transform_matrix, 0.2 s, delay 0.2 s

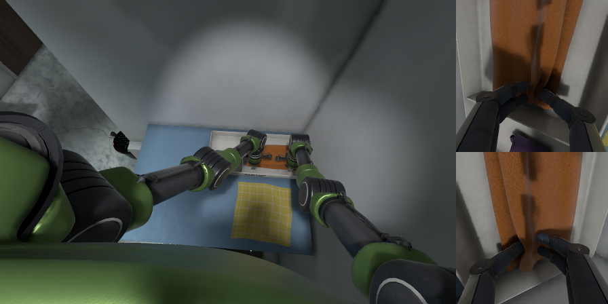R 608 -188 43, 39 -1 -92, 90 20 38, 18, tips 0 -19 145, 12 15 146, -12 15 146. L 571 2 43, 37 2 -93, -91 -20 -37, 17, tips 0 20 145, 12 -14 146, -12 -13 146. Base. Head 15 63. Camera 96 16 1017, 44 12 -89, 26 -97 0
right matrix: -0.182 0.904 0.387 0.608 0.979 0.203 -0.014 -0.188 -0.091 0.376 -0.922 0.043; gripper: 0.018; thumb: 0.000 -0.019 0.145; index: 0.012 0.015 0.146; middle: -0.012 0.015 0.146
left matrix: 0.196 -0.906 0.374 0.571 -0.979 -0.203 0.022 0.002 0.056 -0.371 -0.927 0.043; gripper: 0.017; thumb: 0.000 0.020 0.145; index: 0.012 -0.014 0.146; middle: -0.012 -0.013 0.146
base: 0.000 0.000 0.000
head: 0.262 1.098

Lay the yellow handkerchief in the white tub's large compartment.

right matrix: -0.182 0.904 0.386 0.607 0.979 0.203 -0.014 -0.188 -0.091 0.375 -0.923 0.043; gripper: 0.027; thumb: 0.000 -0.023 0.146; index: 0.012 0.021 0.147; middle: -0.012 0.022 0.146
left matrix: 0.197 -0.907 0.371 0.571 -0.979 -0.204 0.023 0.002 0.055 -0.368 -0.928 0.044; gripper: 0.026; thumb: 0.000 0.021 0.145; index: 0.012 -0.022 0.147; middle: -0.012 -0.021 0.146
